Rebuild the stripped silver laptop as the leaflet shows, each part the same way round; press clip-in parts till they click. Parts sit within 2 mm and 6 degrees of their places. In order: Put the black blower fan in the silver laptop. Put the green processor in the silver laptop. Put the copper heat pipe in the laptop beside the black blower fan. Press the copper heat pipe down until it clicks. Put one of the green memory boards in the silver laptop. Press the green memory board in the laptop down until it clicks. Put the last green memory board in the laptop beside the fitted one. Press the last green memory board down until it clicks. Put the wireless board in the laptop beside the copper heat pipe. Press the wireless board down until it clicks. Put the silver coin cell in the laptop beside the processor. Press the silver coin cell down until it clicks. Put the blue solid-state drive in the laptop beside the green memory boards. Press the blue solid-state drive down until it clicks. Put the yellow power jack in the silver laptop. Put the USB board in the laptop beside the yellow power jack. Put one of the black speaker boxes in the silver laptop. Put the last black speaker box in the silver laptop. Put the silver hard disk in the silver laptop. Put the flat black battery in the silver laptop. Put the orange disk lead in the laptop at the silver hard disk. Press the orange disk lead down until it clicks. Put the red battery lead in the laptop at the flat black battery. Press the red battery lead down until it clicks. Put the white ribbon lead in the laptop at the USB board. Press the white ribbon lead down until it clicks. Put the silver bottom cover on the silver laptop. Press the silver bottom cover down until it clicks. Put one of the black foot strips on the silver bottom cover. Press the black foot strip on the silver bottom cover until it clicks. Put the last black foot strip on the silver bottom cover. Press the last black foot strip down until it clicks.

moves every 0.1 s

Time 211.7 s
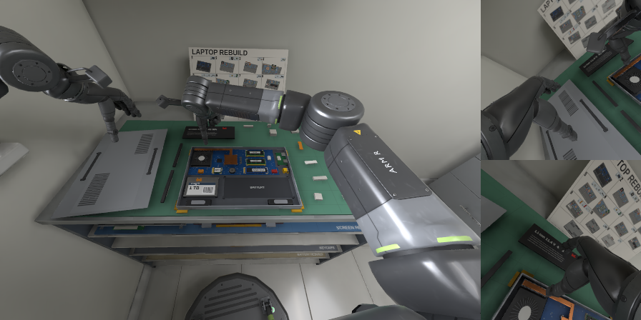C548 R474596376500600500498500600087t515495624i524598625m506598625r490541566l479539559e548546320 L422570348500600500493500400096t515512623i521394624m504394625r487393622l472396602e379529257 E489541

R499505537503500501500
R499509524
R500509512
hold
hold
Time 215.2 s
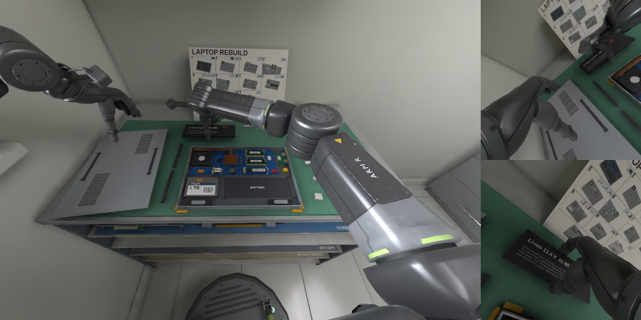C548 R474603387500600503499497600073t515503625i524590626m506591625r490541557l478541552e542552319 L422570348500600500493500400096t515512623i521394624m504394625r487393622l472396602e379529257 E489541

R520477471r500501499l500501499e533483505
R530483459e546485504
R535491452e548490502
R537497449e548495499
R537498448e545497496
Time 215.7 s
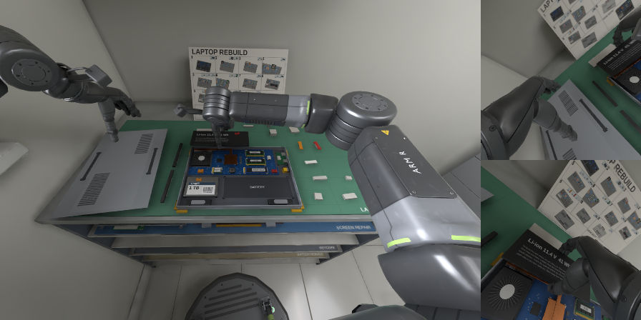C548 R488597365500600504499496600073t515503625i524590626m506591625r490542556l478542551e564546320 L422570348500600500493500400096t515512623i521394624m504394625r487393622l472396602e379529257 E489541

R536499449e541497494
R536499448e539498492
R537500447e537499491
R536498448e535500490
R536499449e533499489
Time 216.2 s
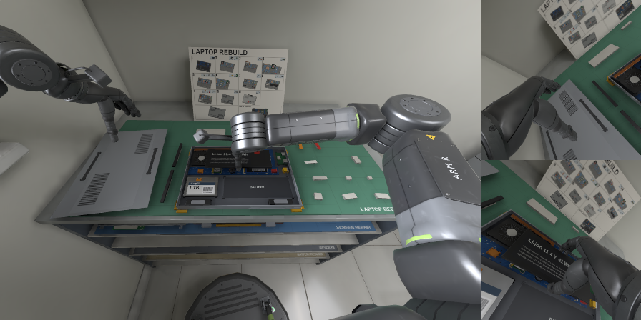C548 R505597340499600504499496600073t515503625i524590626m506591625r490542556l478542551e584545316 L422570348500600500493500400096t515512623i521394624m504394625r487393622l472396602e379529257 E489541

R536499450e531499487
R534503452498500499500e528501488
R529508458e523505490
R519514472e514509494
R510516485e507509497
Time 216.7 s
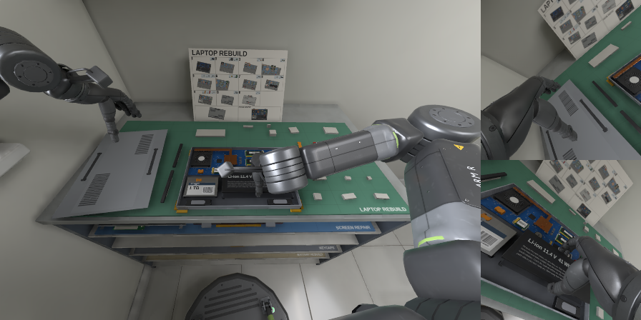C548 R518602322500600503499497600073t515503625i524590626m506591625r490542556l478542551e596547311 L422571349500600500493500400096t515512623i521394624m504394625r487393622l472396602e379529257 E489541

R504512494e502507500
Re501503501
hold
hold
hold
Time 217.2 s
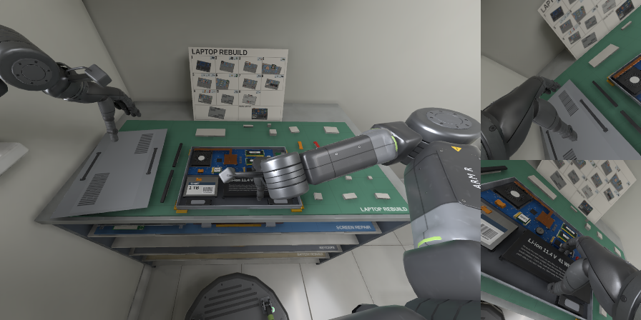C548 R519603320500600502499498600073t515503625i524590626m506591625r490542556l478542551e596548310 L422570348500600500493500400096t515512623i521394624m504394625r487393622l472396602e379529257 E489541

R500500499501499500500
R499501500
R499503500
R500502500
R500501499
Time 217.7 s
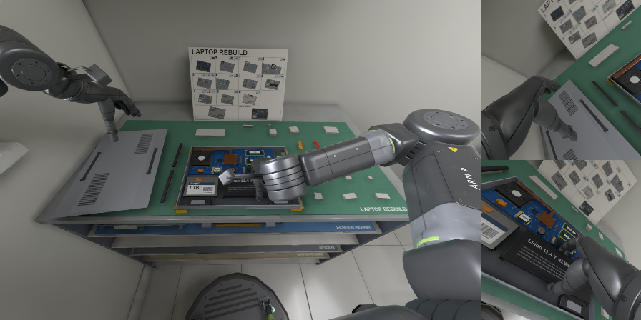C548 R518605321500600503498497600073t515503625i524590626m506591625r490542556l478542551e596549311 L422570348500600500493500400096t515512623i521394624m504394625r487393622l472396602e379529257 E489541

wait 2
Rt501510501i500495501m500495500
R501501499t501500500i500499500m500499500
R501500499t500499500i500501500m500501500
R501498499t500499500i500502500m500502500
R500495499t500498500i500502500m500503500
R500491499t500498500i500503500m500503500
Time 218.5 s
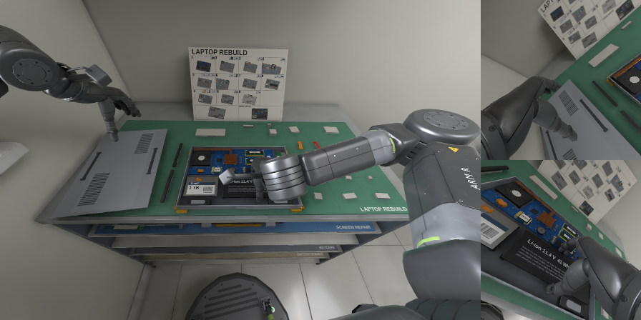C548 R518604321500600503498497600078t515500624i524593626m507593625r490542556l478542551e596549311 L422570348500600500493500400096t515512623i521394624m504394625r487393622l472396602e379529257 E489541

R501486499t500496500i500505500m500505500r500500503l500499503
R501482499m500504500r500499504
R501483499r500497505l501498506
R500488499r500499505l500499503
R500494499r500500504l500500503
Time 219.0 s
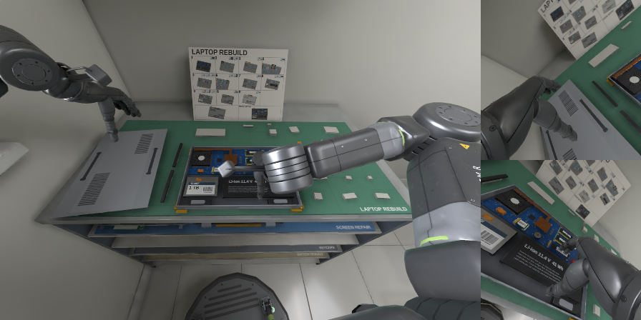C548 R518598321500600503498497600087t515496624i524598626m507597625r490540561l478540555e596546310 L422570348500600500493500400096t515512623i521394624m504394625r487393622l472396602e379529257 E489541

Rr500501503l500500502
Rr500500502
Rr500500502
Rl501500501
Rm500499500r500500501
Rt500498500i498503500m499486498
Rt500495499i495505499m498460483
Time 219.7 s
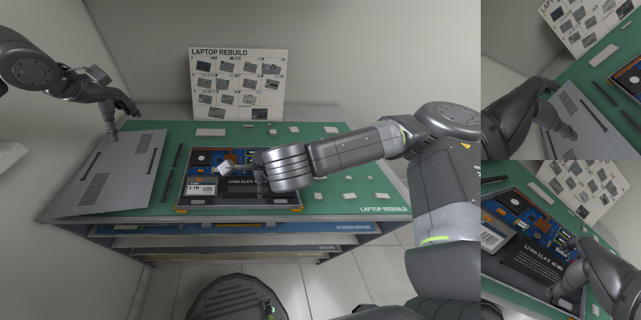C548 R518597320500600503498497600086t515495624i523599626m506594625r490540566l479540559e596545310 L422570348500600500493500400096t515512623i521394624m504394625r487393622l472396602e379529257 E489541

Rt500493499i493506498m499453464l500499501
Rt500494499i494505498m501464454
Ri496503499
hold
Rm500499495
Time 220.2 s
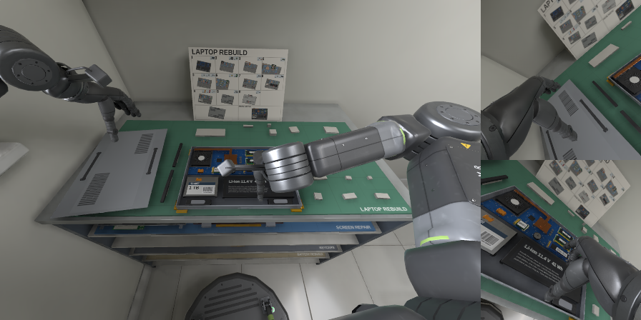C548 R518597320500600503498497600072t515488623i515606624m506544576r490540566l479539560e596545310 L422570348500600500493500400096t515512623i521394624m504394625r487393622l472396602e379529257 E489541

hold
R504498502t500505501i500495501
R508496507t500511502i500489502e511495493
R516495516500501501500t500515501i500489501
R525496525500502501500t500513497i500487495
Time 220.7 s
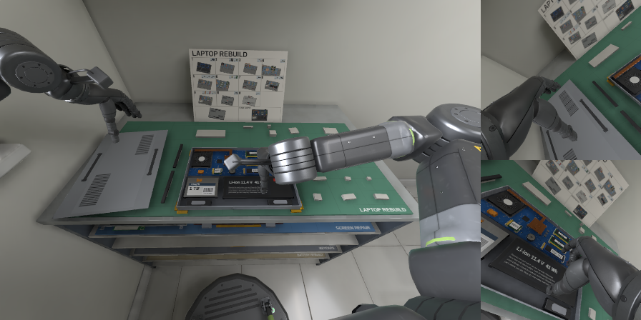C548 R522597325500600503499497600053t515501625i515594625m506543574r490540566l479539560e600545308 L422571349500600500493500400096t515512623i521394624m504394625r487393622l472396602e379529257 E489541

R533499532499502500500t500510493i500488491
R537499538499502500500t500510486i501488484
R539499541500502500500t501512489i500492494
R541499542500503500500t500516497i501486496m500500498r500500498l500500498
R541499541t500501496i500499496m500501500r500499500l501500500
